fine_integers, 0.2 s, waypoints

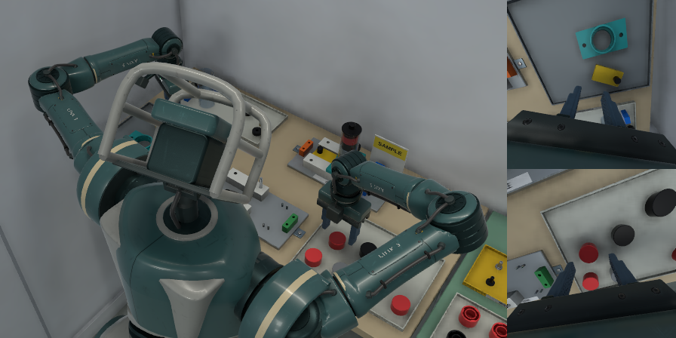R 410 -73 61, 0 -1 -100, 4 -100 1, 62. L 408 485 103, -1 1 -100, 34 94 0, 38. Base. Camera -383 -516 1192, 51 46 -72, 68 -74 1
40961,-7276,6081,31304,601,-74,6236,40761,48458,10350,-5362,-30882,-66,3777,0,0,0

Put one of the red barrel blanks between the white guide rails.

40962,-7323,6103,31379,475,-123,6236,41154,53133,9050,-5554,-30861,-158,3777,-34,20,1
